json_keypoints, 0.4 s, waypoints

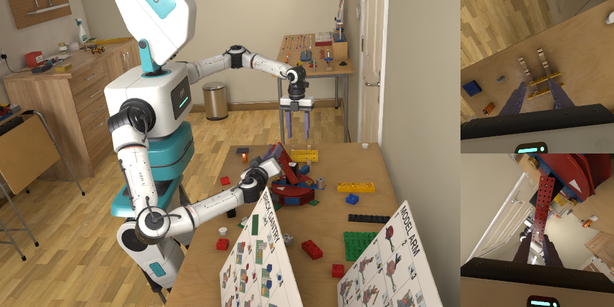R 445 -2 983, 22 98 3, -83 20 -52, 29. L 513 326 897, 0 0 -100, 97 -25 0, 61. Base. Camera 588 -1322 1607, -20 88 -42, 98 17 -10
{"right": {"points": [419.3, -119.0, 978.9, 465.8, -6.9, 995.6, 425.0, 3.1, 970.3]}, "left": {"points": [512.7, 326.1, 1017.4, 551.5, 315.6, 897.4, 473.6, 335.9, 897.4]}, "base": [0.0, 0.0, 0.000]}

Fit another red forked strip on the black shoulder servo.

{"right": {"points": [420.3, -119.1, 977.4, 470.0, -7.8, 998.0, 421.0, 4.1, 967.6]}, "left": {"points": [512.8, 326.0, 1017.5, 551.6, 315.5, 897.5, 473.7, 335.8, 897.5]}}
